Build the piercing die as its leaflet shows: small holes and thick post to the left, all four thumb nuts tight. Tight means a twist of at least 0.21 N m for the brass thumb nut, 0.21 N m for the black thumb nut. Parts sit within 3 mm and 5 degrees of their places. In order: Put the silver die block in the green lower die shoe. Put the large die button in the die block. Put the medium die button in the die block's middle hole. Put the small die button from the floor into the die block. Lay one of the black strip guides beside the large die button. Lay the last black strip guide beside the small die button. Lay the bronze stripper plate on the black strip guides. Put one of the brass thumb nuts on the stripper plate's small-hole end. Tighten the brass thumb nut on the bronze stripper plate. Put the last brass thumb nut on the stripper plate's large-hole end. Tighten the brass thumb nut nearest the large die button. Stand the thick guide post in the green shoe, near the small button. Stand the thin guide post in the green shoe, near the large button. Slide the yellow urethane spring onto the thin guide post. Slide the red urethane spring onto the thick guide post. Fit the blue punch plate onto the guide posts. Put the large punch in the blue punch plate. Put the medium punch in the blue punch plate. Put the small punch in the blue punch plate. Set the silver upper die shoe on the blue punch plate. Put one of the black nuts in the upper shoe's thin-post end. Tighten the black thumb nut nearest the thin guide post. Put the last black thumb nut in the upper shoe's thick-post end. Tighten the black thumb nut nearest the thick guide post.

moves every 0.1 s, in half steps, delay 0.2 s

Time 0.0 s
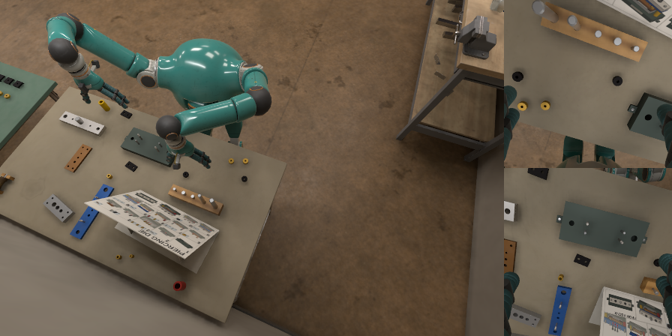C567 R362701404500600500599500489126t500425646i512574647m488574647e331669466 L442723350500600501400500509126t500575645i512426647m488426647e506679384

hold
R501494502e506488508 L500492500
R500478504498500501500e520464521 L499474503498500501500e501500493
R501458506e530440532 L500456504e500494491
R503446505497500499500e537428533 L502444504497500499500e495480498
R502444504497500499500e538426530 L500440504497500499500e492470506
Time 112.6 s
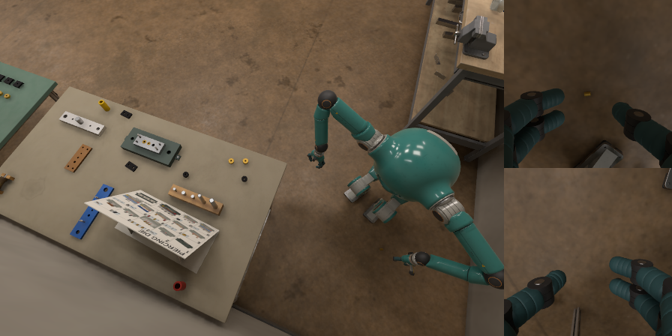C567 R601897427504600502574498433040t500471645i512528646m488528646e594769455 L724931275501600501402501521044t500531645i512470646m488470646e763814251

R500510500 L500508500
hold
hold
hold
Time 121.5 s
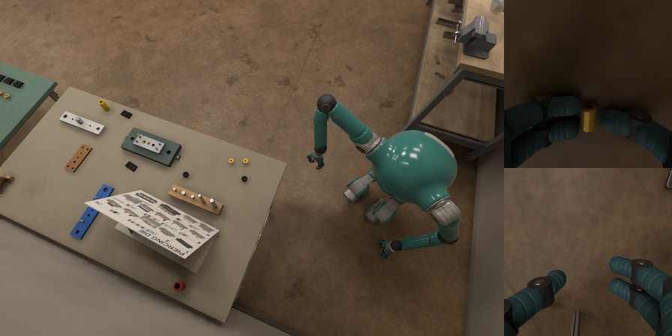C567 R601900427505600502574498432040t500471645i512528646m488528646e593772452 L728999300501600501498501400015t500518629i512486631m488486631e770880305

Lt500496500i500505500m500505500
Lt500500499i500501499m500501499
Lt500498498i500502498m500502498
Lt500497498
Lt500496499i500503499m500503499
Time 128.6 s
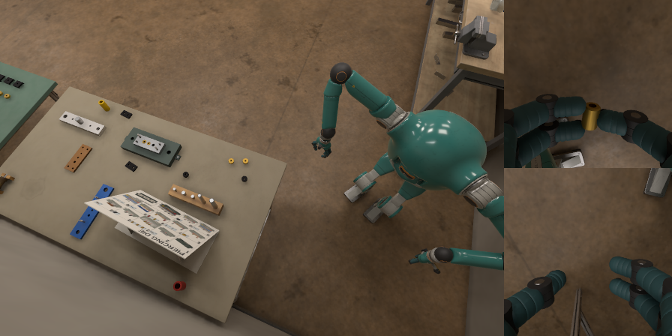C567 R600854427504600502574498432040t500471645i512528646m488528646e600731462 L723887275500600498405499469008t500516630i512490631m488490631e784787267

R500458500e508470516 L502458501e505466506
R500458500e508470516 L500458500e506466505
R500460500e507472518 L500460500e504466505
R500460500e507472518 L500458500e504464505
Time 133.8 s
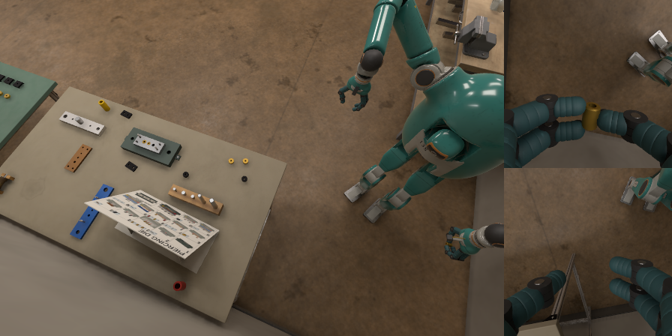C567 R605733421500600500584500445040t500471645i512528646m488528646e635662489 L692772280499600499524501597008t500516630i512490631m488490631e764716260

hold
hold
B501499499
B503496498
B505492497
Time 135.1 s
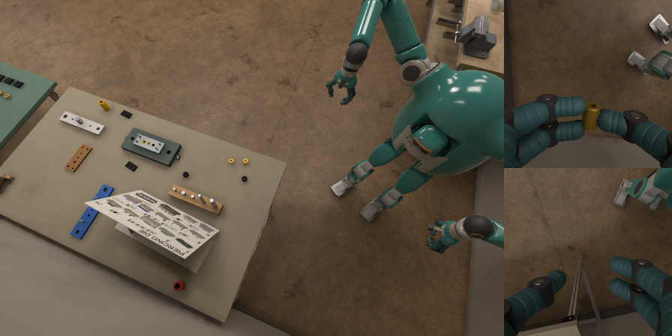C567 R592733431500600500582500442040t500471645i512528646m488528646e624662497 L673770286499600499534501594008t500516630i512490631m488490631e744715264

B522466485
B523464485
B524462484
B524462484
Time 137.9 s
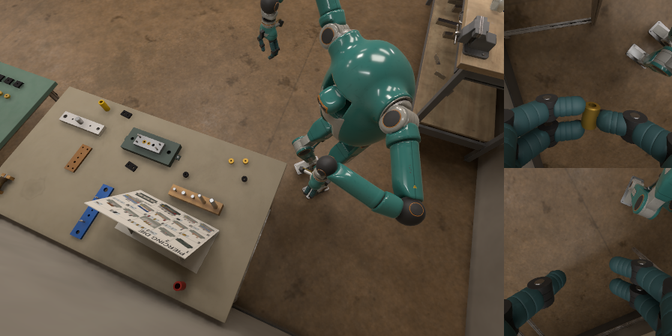C567 R517733499500600500565500424040t500471645i512528646m488528646e564662555 L562770339499600499555501583008t500515629i512490631m488490631e625715300

B552474479
B556472478
B559471477
B560470477
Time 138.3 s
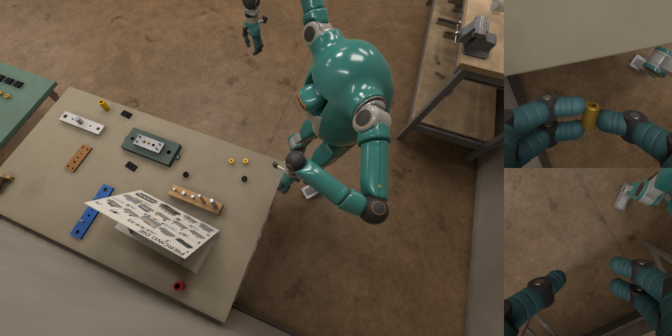C567 R498733506500600500561500421040t500471645i512528646m488528646e549662560 L534770344499600500560501580008t500515629i512490631m488490631e595715302

Lt500498500i500504498m500503499 B560470477
B560470476
B558471477
Lt500496498 B555473478
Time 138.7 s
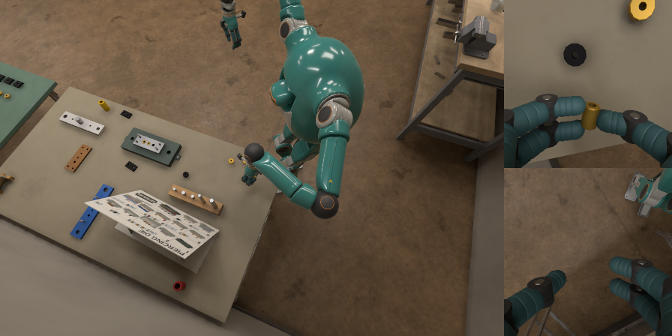C567 R473733518500600500555500417040t500471645i512528646m488528646e528662568 L498770354499600500565501576008t500515629i512490631m488490631e556715307

B551475480
Lm500502499 B546477482
B539481485
B532484488
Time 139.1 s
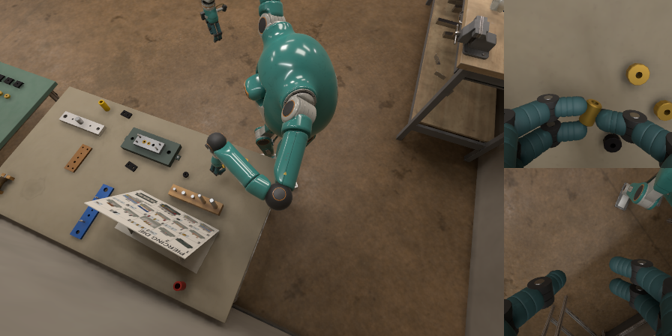C567 R454733529500600499550499413040t500471645i512528646m488528646e510662576 L468770364499600500570501572006t500515630i512491631m488492630e520715314

Lm500501500 B525488490
B517492493
B509496497
hold
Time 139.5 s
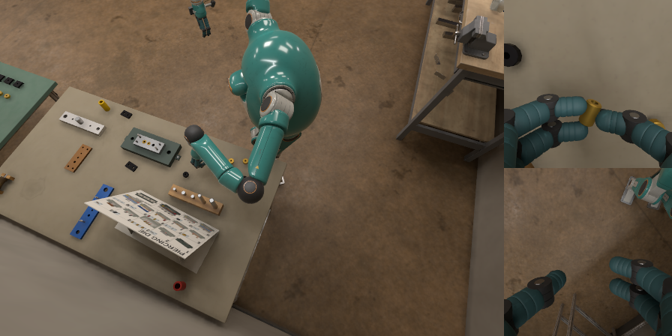C567 R440733538500600499546499411040t500471645i512528646m488528646e499662582 L447770372499600500573501568006t500515630i512491631m488493630e498715320

hold
hold
hold
hold
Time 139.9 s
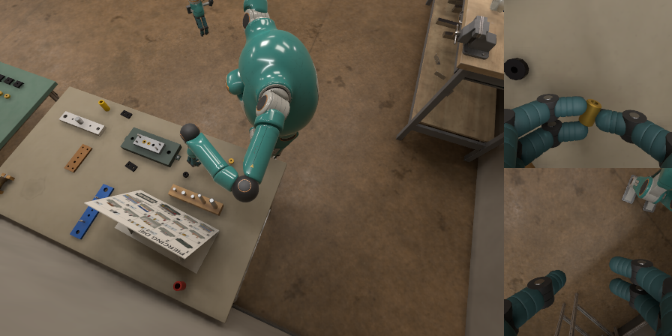C567 R437733539500600500546500411040t500471645i512528646m488528646e497662583 L443770374499600500574501568006t500515630i512491631m488493630e495715321

hold
hold
L500504500
L500526500500500498500
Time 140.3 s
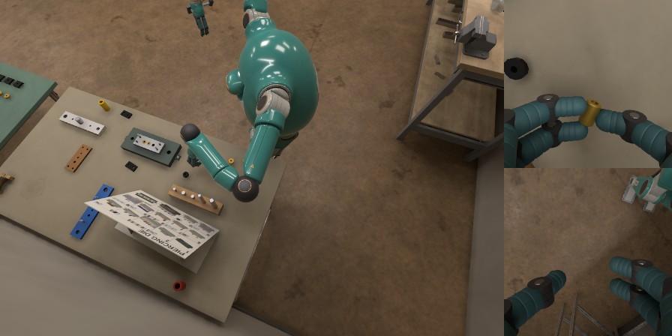C567 R437733539500600500546499411040t500471645i512528646m488528646e497662583 L443770374499600500574501568006t500515630i512491631m488493630e495715321

L500550500501500496500
L498560500
L500558500
L500544500
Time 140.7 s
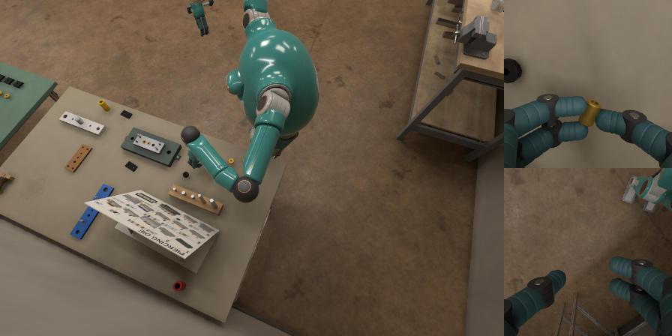C567 R437733540500600500546500411040t500471645i512528646m488528646e497662583 L443775374501600500574500568006t500515630i512491631m488493630e495718321

L500526500
L500510500
hold
hold
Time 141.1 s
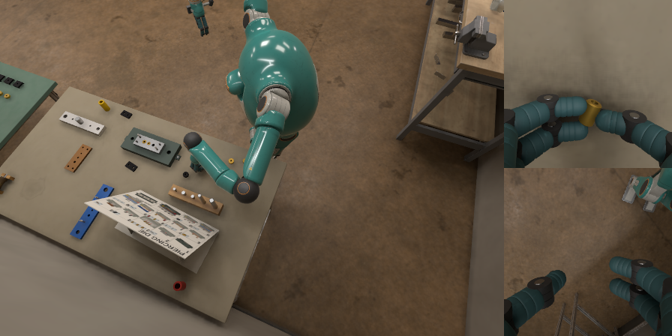C567 R437733539500600500546500411040t500471645i512528646m488528646e497662583 L443785374501600500574499568006t500515630i512491631m488493630e495723322

hold
L500504500
L500508500
L500510500
L500508500
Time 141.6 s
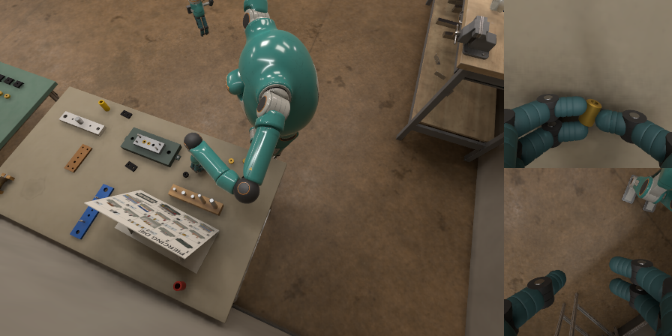C567 R437733539500600500546500411040t500471645i512528646m488528646e497662583 L443786374501600500574500568006t500515630i512491631m488493630e496724322

hold
L500500500
Li500504498
hold
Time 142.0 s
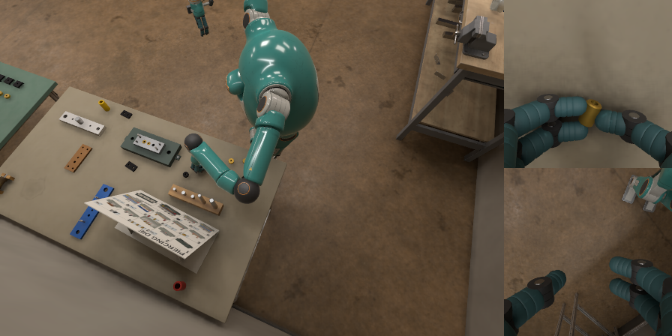C567 R437733539500600500546500411040t500471645i512528646m488528646e497662583 L443787374501600500574500568005t500514629i512491631m488493630e496724322

hold
Lm500500501
hold
Lt500498499i500503499m500501500
Lt500499500i500501500m500500499
Lt500501500i500499500m500499499
Lt500503500i500497500m500497500
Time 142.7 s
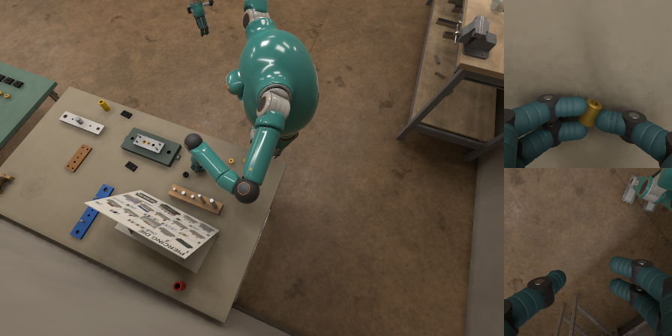C567 R437733539500600500546500411040t500471645i512528646m488528646e497662583 L443787374501600500574500568006t500515629i512491631m488493631e496724322

Lt500504500i500496500m500496500
Lt500505500i500494500m500494500
Lt500508500i500489500m500488500
Lt500505500i500491500m500489500
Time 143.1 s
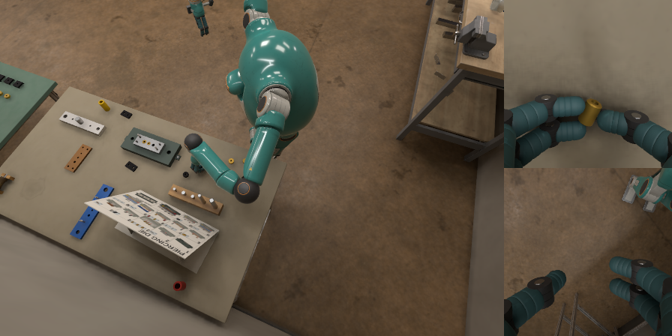C567 R437733539500600500546500411040t500471645i512528646m488528646e497662583 L443787374501600500574500568009t500516629i512489631m488491630e496724322

hold
hold
hold
hold
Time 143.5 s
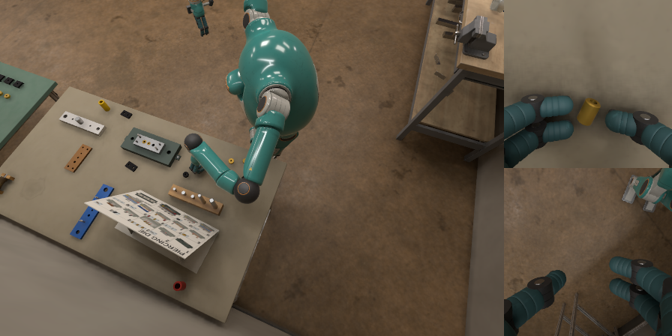C567 R437733539500600500546500411040t500471645i512528646m488528646e497662583 L443787374501600500574500568026t500523629i512480631m488480630e496724322

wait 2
L500496502500514500500
L498494504500528500500
L498496504498532500500
L497500506498532500500
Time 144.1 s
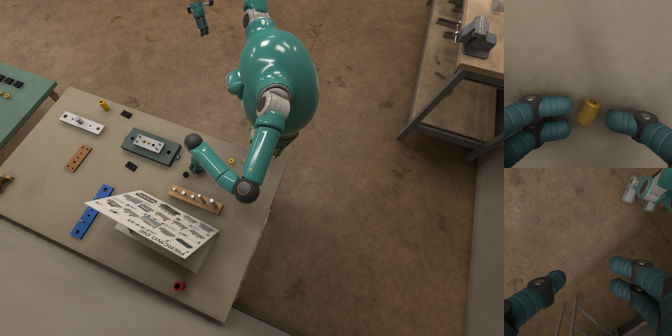C567 R437733539500600500546500411040t500471645i512528646m488528646e497662583 L443787374501600500576500565028t500523630i512478631m488478630e495724322

L497500506500534500500
L497500506500532500500
L497500506500532500500
L497500506500532500500
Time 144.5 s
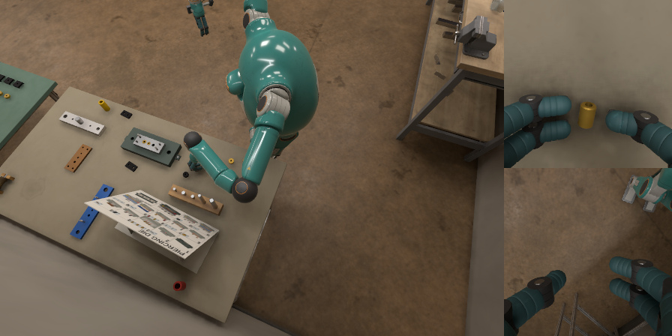C567 R437733539500600500546500411040t500471645i512528646m488528646e497662583 L442786375501600499590500543028t500523630i512478631m488478630e494724322

L497500506500532500500
L497500506500530500500
L498500502500518500500
L500500500500506500500
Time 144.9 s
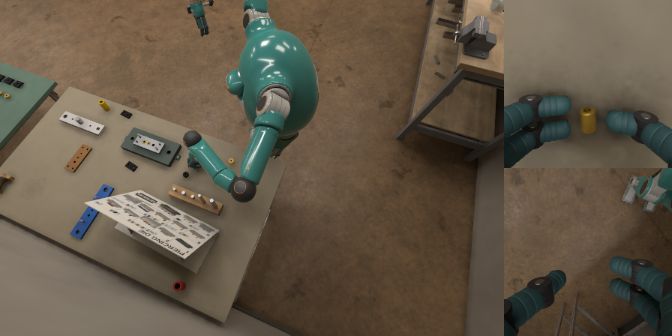C567 R437733539500600500546500411040t500471645i512528646m488528646e497662583 L442786376501600499598500520028t500523630i512478631m488478630e492724323

hold
hold
hold
L500504500
L500508500500502500500
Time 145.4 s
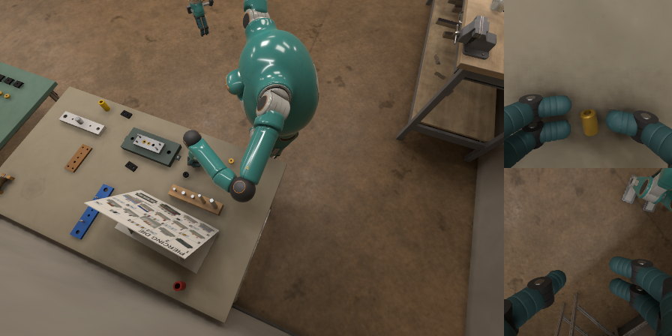C567 R437733539500600500546500411040t500471645i512528646m488528646e497662583 L441786377501600499599500512028t500523630i512478631m488478630e492724323

L500510500
L500508500
hold
L500500500
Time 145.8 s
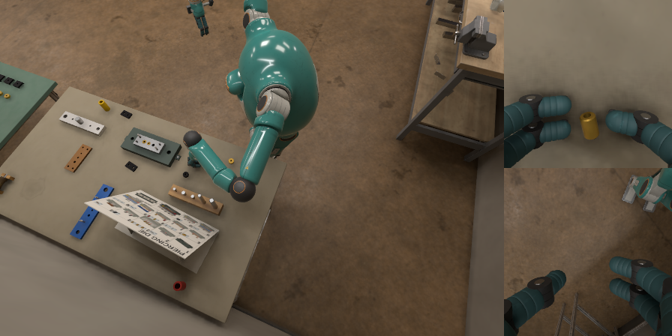C567 R437733539500600500546500411040t500471645i512528646m488528646e497662583 L442788377501600499599499511028t500523630i512478631m488478630e492724323

hold
Li500499500
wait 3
Lt500495500i500505500m500505500
hold
L500502500t500495500
Lt500497500i500505500m500505500
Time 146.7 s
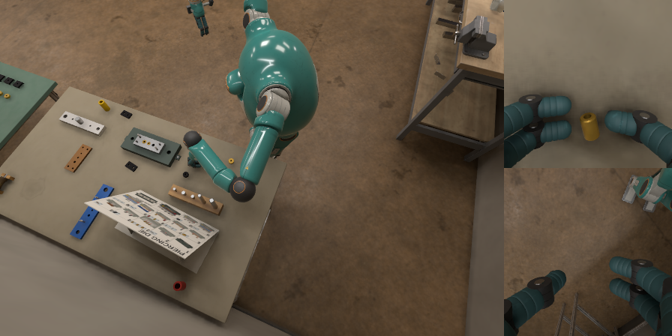C567 R437733539500600500546500411040t500471645i512528646m488528646e497662583 L441788377501600499599500511024t500521629i512480630m488480630e492724323

L502504500t500498500i500505500m500505500
Lt500498500
Lt500497500i500504500m500505500
L500502498t500497501i500504501m500504501
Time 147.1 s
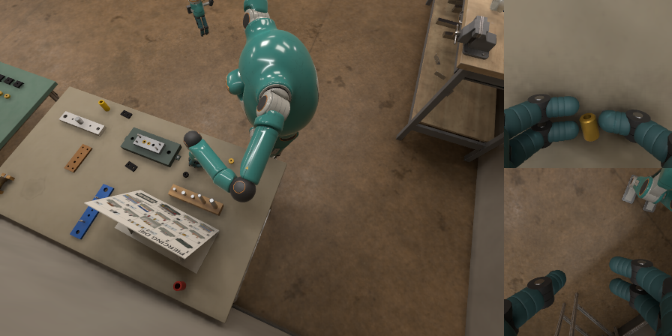C567 R437733540500600500546500411040t500471645i512528646m488528646e497662583 L442788377500600499599500511014t500517629i512485630m488486630e492724323

Lt500497501i500504501m500504501
Lt500501500i500504500m500499500
Li500505500m500499500
Li500505500
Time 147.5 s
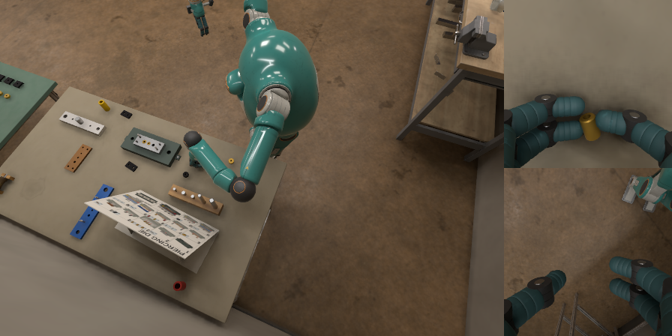C567 R437733540500600500546500411040t500471645i512528646m488528646e497662583 L441788377500600499599500511008t500515630i512490631m488489631e492724323

L500502500t500499500i500499500
Lt500497499i500500499m500502499
Lt500496499m500503499
hold
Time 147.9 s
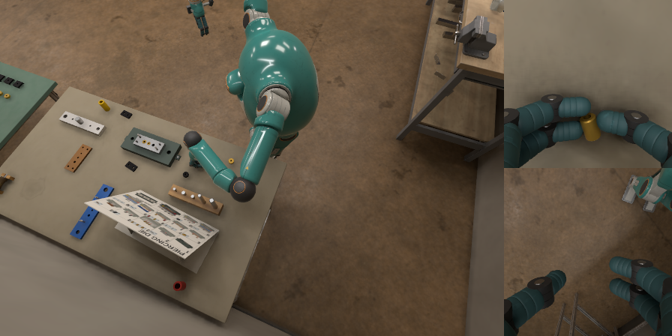C567 R437733539500600500546500411040t500471645i512528646m488528646e497662583 L442788377500600499599500511007t500516629i512493630m488489630e492724323

Lt500497499i500501500
Lm500503499
hold
L500500500i500501500m500504499
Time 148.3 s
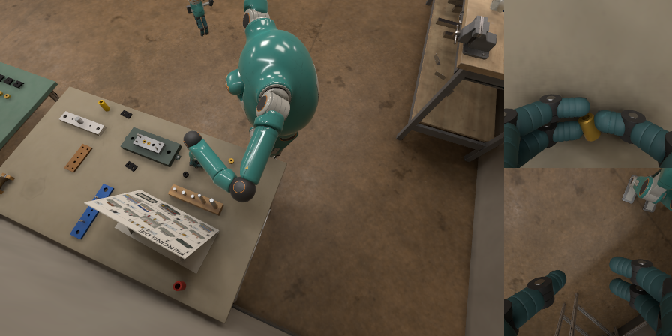C567 R437733540500600500546500411040t500471645i512528646m488528646e497662583 L441788377501600499599500511005t500513629i512493629m488489630e492724323

L500496500
L500492498
L500488498
L500488500
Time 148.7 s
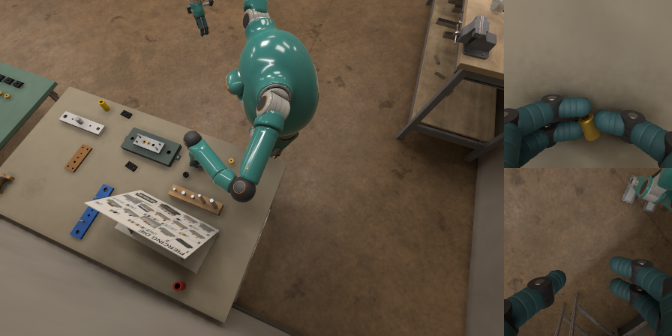C567 R437733539500600500546500411040t500471645i512528646m488528646e497662583 L442787377501600499599499511005t500513629i512494629m488489631e492724323

hold
hold
hold
L500496500511496507500
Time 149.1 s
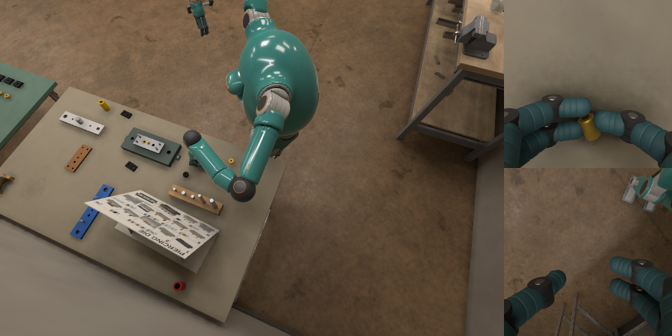C567 R437733539500600500546500411040t500471645i512528646m488528646e497662583 L442786376500600499599500511004t500513629i512494629m488489631e492723323

L500492500524492515500
L502492500530490518500
L500494502530490518500
L498496502528490518500
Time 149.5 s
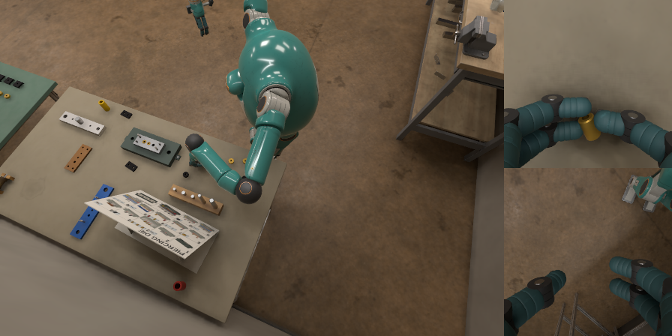C567 R437733539500600499546499411040t500471645i512528646m488528646e497662583 L441784377493599510599505515004t500513629i512494629m488489631e498721321

L500496502528490518500
L500496500530490520500
L500498500530490520500
L500498500528490518500
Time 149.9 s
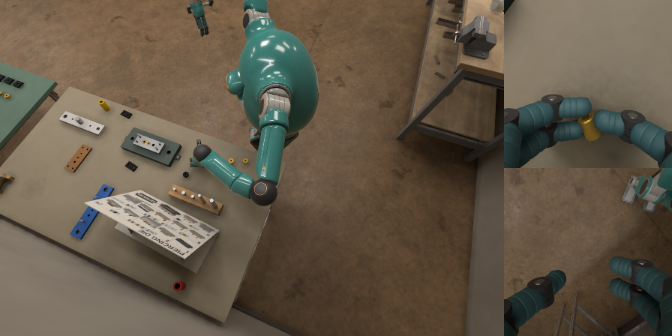C567 R437733539500600499546499411040t500471645i512528646m488528646e497662583 L441784378480594528596513524004t500513629i512494629m488489631e511715317

L498498500528490518500
L498498500530492520500
L500498500530492520500
L500500498528490518500
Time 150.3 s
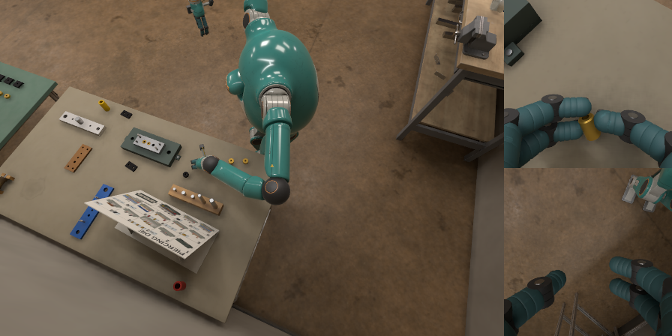C567 R437733539500600499546499411040t500471645i512528646m488528646e497662583 L440783378463580547591521536004t500513629i512494629m488489631e520708316

L498500500528490518500
L498500500528490518500e567586511
L500500498528490520500
L502500498528490518500e580622538
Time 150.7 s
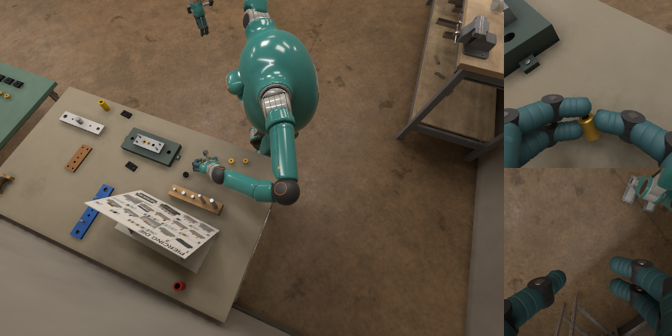C567 R437733540500600499546499411040t500471645i512528646m488528646e497662583 L440782379450563559585524547004t500513629i512494629m488489631e529711316

L500502500526492517500e573642562
L498502500522492515500t500497500i500501500m500505498e566652585
L500502502521492513500e549648605
L500504500519494512500e528642625
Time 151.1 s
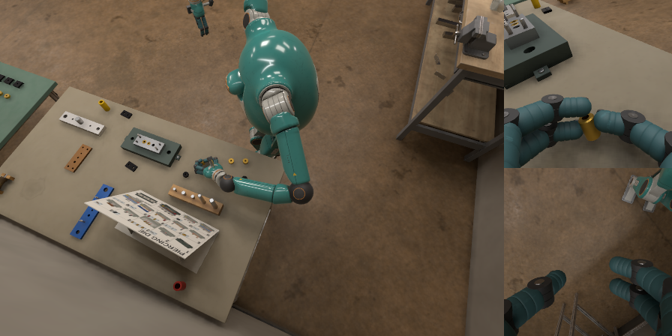C567 R437733539500600499546499411040t500471645i512528646m488528646e497662583 L440782379438542566578524557004t500513629i512494629m488489631e546738325

L500504500513496508500e510596596
hold
hold
hold
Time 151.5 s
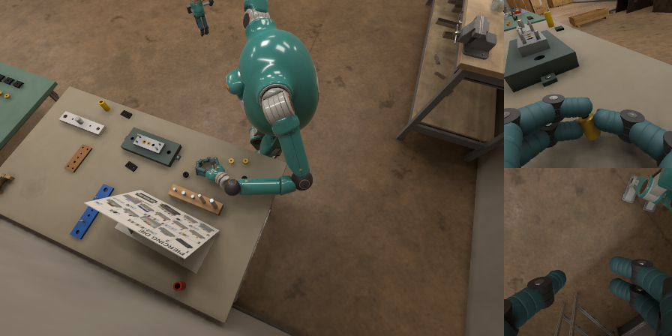C567 R437733540500600500546500411040t500471645i512528646m488528646e497662583 L440782379433530568574523563004t500513630i512495629m488489631e553766347

hold
L500502500
L502504500
L502506500e501508510
L500506500e498514514
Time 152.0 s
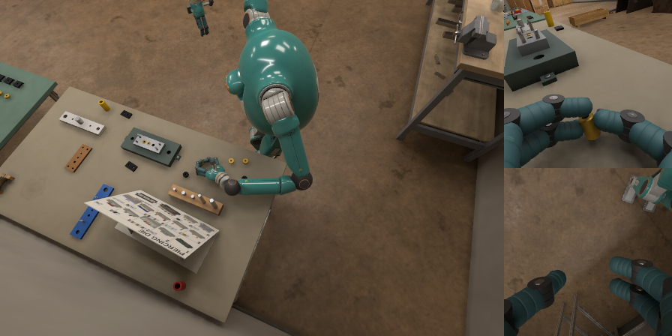C567 R437733539500600500546500411040t500471645i512528646m488528646e497662583 L440782379433530568574523563004t500513630i512495629m488489631e553766348

L498506500e496514514
L500504500e498510512
R500500500 L500500500
hold
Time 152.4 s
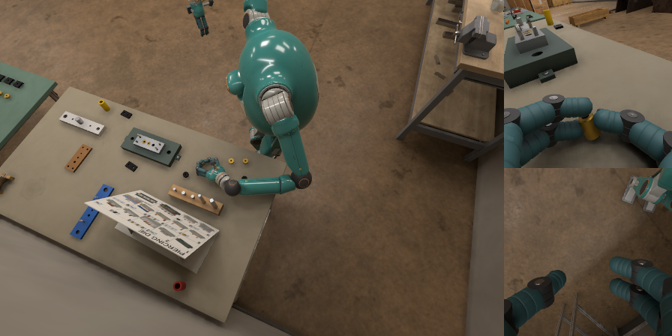C567 R437733540500600500545499411040t500471645i512528646m488528646e497662583 L440784379433530568574522563004t500513630i512495629m488489631e553769351

hold
hold
hold
hold
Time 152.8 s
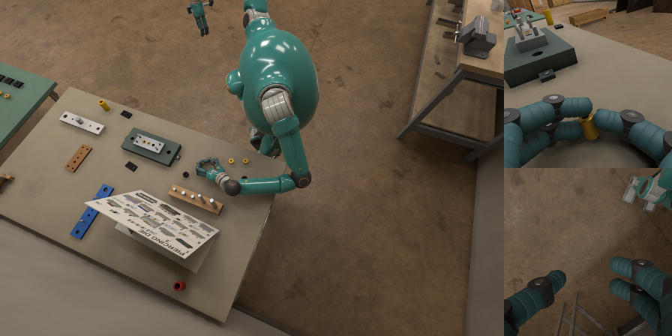C567 R437733540500600500546500411040t500471645i512528646m488528646e497662583 L440784379433530568574523563004t500513630i512495629m488489631e552769351

Lm500504498
Lt500499499m500502499
Lt500501500m500499500
Lt500502500i500498500m500498500
Lt500503500i500496500m500497500
Lt500504500i500495500m500496500
Lt500509501i500486501m500491500
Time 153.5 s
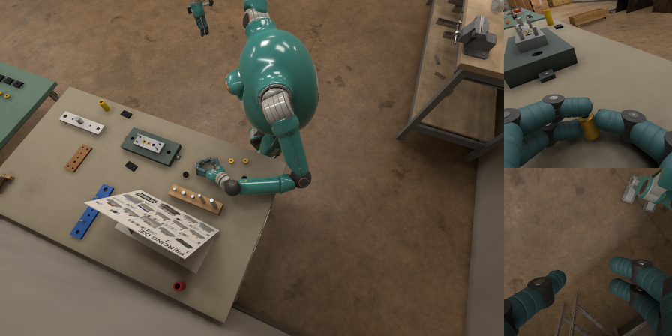C567 R437733540500600500546500411040t500471645i512528646m488528646e497662583 L440784379433530568574523563006t500514630i512495629m488488631e552769351

Lt500509501i500485501m500491500
Lt500506500
hold
Lt500500499
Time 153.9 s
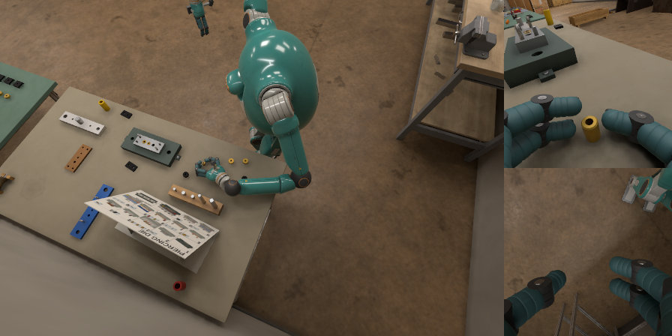C567 R437733540500600500546500411040t500471645i512528646m488528646e497662583 L440784379433530568574523563018t500520630i512487630m488483631e552769351

hold
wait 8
L500498498
hold
L500498500
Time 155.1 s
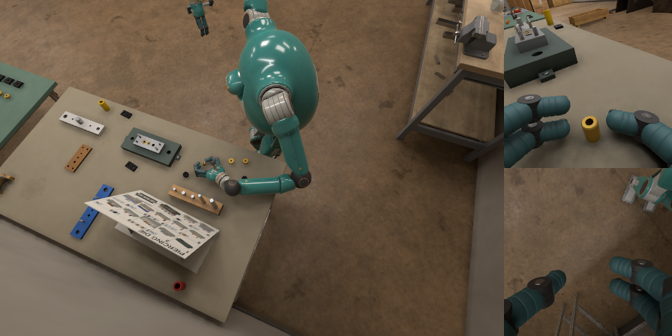C567 R437733540500600500546500411040t500471645i512528646m488528646e497662583 L440784379433530568574523563029t500524630i512477630m488477631e552769351

hold
hold
L500490500
L500478500
L500466500
